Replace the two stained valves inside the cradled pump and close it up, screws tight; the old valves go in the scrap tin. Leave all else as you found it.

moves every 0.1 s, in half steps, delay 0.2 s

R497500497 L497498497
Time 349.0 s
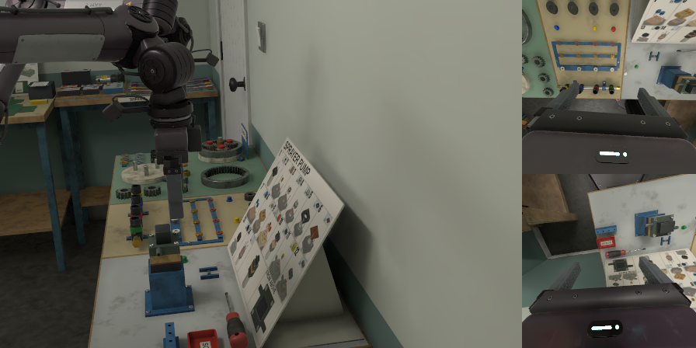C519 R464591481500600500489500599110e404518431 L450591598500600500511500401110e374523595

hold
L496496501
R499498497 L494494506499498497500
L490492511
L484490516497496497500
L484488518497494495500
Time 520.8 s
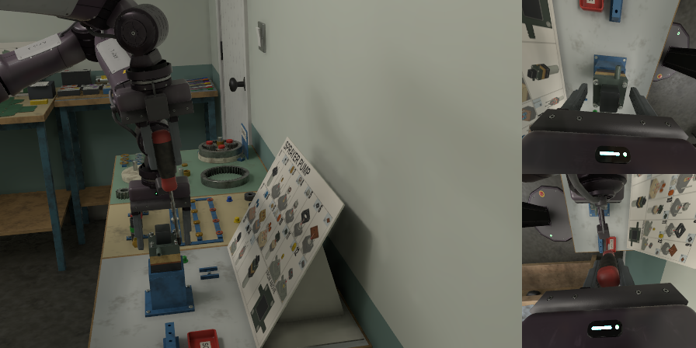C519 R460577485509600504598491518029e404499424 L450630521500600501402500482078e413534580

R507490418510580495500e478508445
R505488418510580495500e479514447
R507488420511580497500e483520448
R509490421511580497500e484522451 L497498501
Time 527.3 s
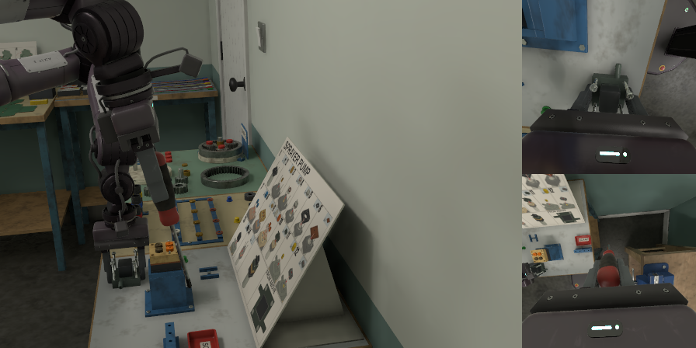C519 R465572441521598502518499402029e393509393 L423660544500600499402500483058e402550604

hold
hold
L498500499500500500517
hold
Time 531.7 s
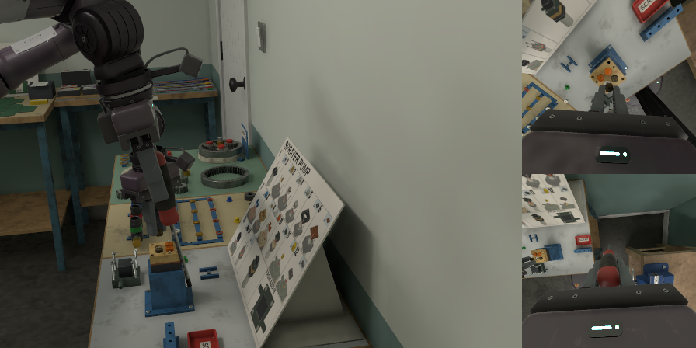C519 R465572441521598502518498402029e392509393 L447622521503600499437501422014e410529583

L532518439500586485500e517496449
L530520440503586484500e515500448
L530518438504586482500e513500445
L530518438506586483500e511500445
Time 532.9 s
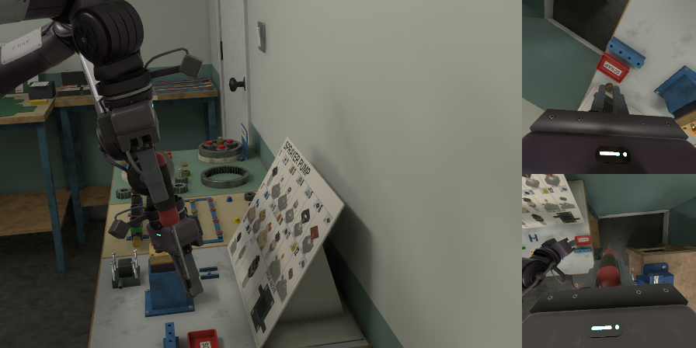C519 R465572440521598502518499402029e392509393 L469634480529595485455527585014e416527547

L507566483504526493500e520576492
L499548496501510496500e512558502
L496522501
L497504503
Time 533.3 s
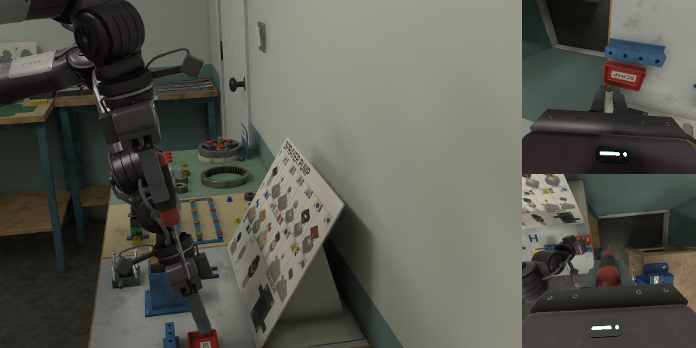C519 R465572441520598502518499402029e393509393 L473647473531593481485525596014e421542544

hold
hold
hold
L494518504
L492534506500502500500e506536502
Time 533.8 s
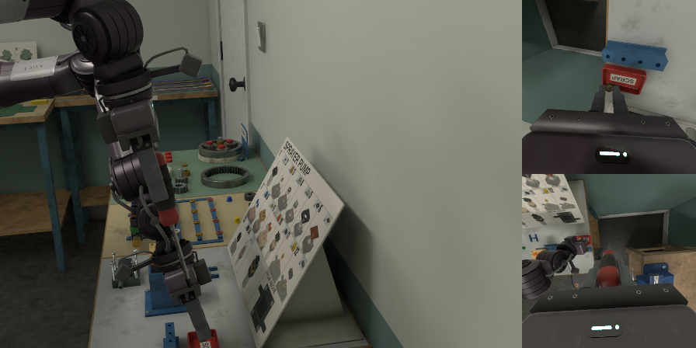C519 R465572441521598502518499402029e392509393 L473649473532593481486525596014e422546545

L494536504e506546508
L497530503500500500505e504544508
L497516501
L497504501
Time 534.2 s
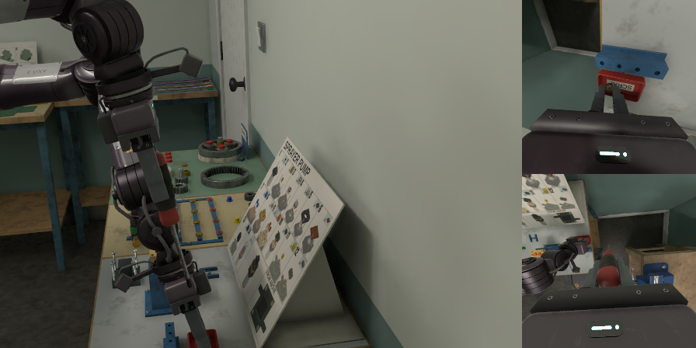C519 R465572441521598502518499402029e392509393 L472655473531593480487525596014e422551546

hold
L497494501
L499470502
L499442504
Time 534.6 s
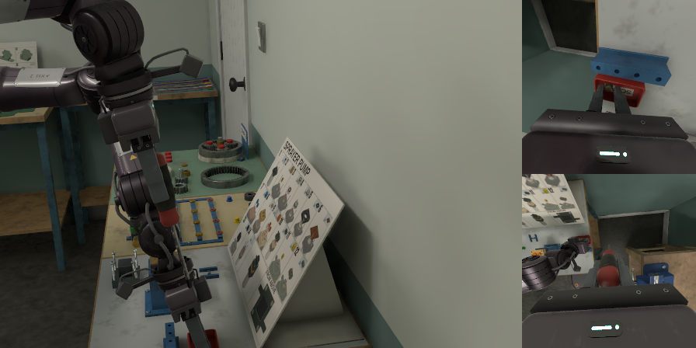C519 R465572441520598502518499402029e393509393 L472658474531593481487525596019e423555546

L497414503
L495392503
L494384513497492501500e488436525
L490390530496482505507e485440533
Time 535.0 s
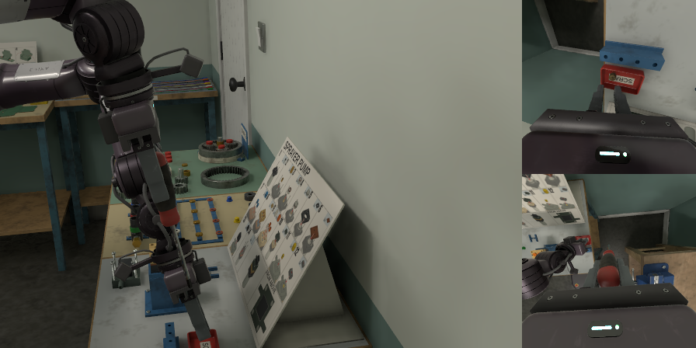C519 R465572441520598502518499402029e393509393 L472646474532593480487525596019e422548548

L480418563494462511500e487460555
L469452595490440518500e488484578
L465484615487428521500e488504591
L463502621487424521500e483512593
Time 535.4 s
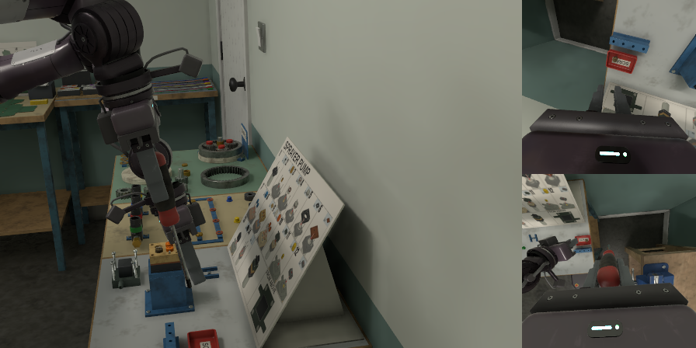C519 R465572440521598502518499402029e392509393 L470624481531593483471527592019e419535558

L461512620487422521500
L460514617487422521500
L460512617489422520500
L460510617492422518500e456502578
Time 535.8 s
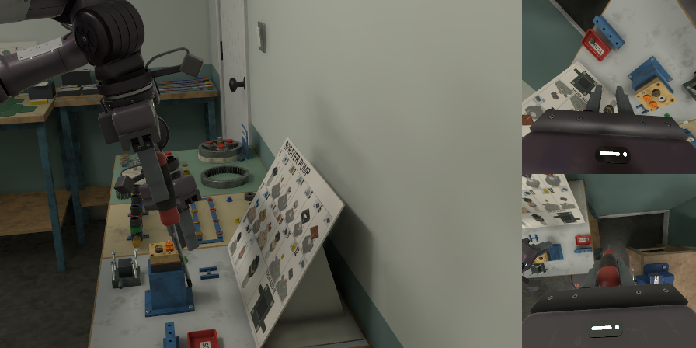C519 R465572441520598502518498402029e393509393 L463622506525596488423527559026e415537579

L460510617492422518500e451492568
L460508617494422517500e448494565
L462510618497422516500e446494558
L462510618498422514500e446500552
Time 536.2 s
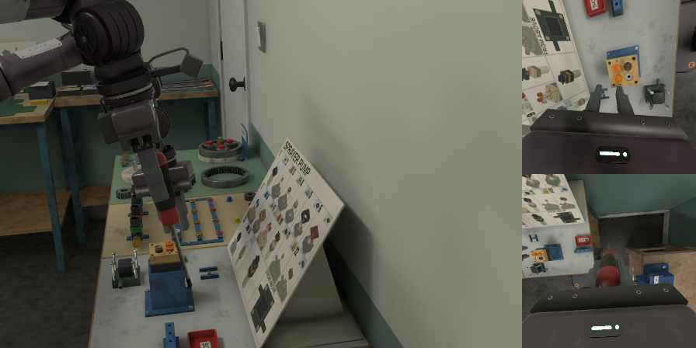C519 R465572441520598502518499402029e392509393 L454625531516598493401517503026e405539597

L461512616498422514500e442498549
L462520612500422515500e449506542
L466540600500430513500e459524535
L471564585501442511500e472538529
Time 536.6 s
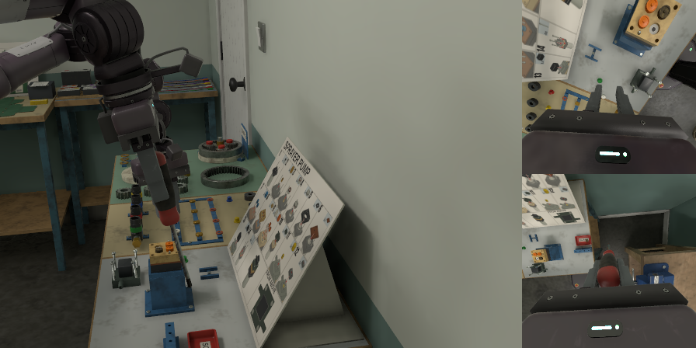C519 R465572441521598502518499402029e392509393 L446627557508600498416505446026e392538610

L479578558500460506500e491542514
L488580532501478504500e504538506
L494562511
L497542501
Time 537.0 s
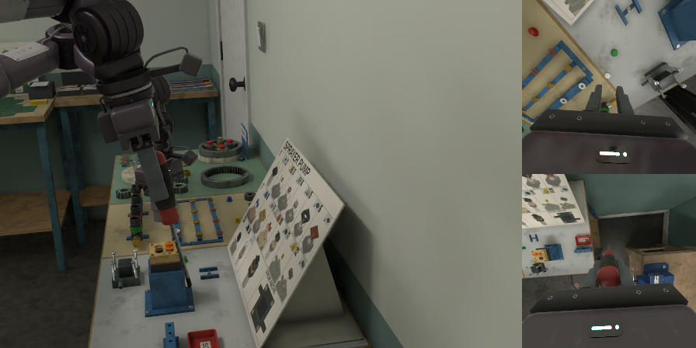C519 R465572441521598502518498402029e393509393 L440640576500600499447499415026e384545617

L499520497501500498500
hold
L498498499
hold
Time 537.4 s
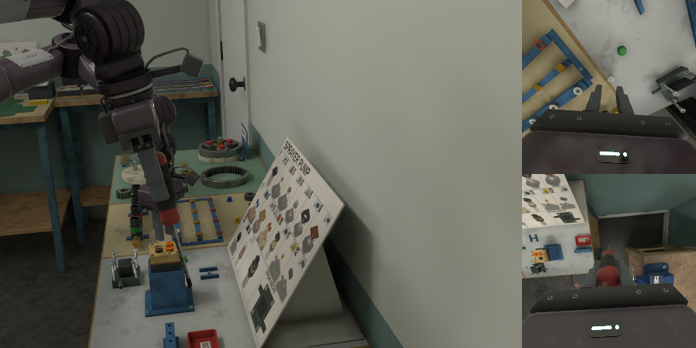C519 R465572441520598502518498402029e392509393 L440651577500600499450499413026e386550617

hold
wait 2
L499498497
hold
hold
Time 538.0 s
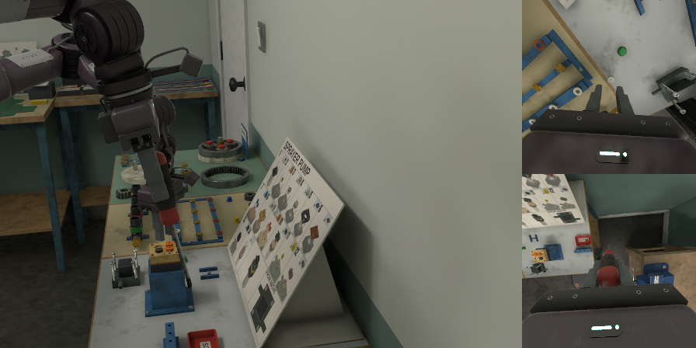C519 R465572441521598502518498402029e393509393 L440651577500600499450499413026e386550617

hold
L497516495
L499532491
L500540494502500501500
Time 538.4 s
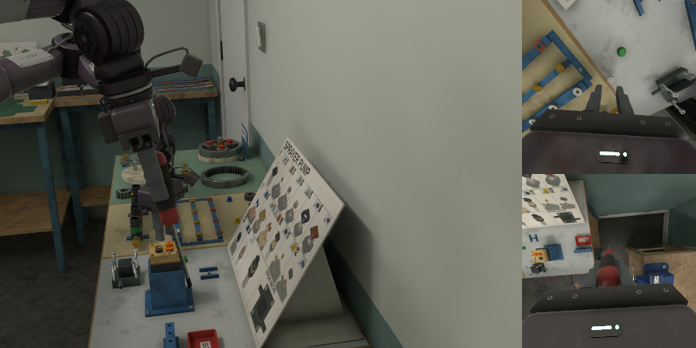C519 R465572441521598502518498402029e392509393 L440651577500600499450499413026e386550617

L499536497
L496520499
L498504499
hold
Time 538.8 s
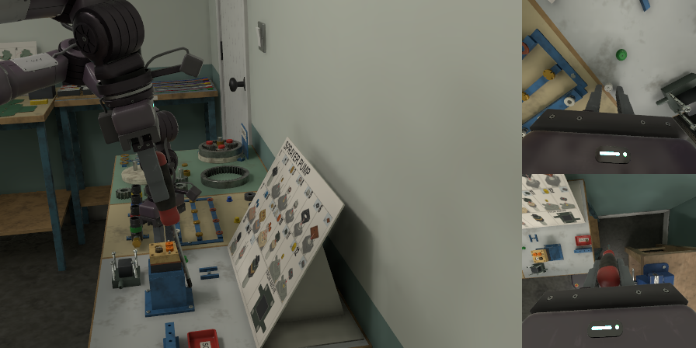C519 R465572441520598502518498402029e393509393 L440659575499600500450500413026e389553615

L498498499
hold
hold
L499500502
L499500502498500499486
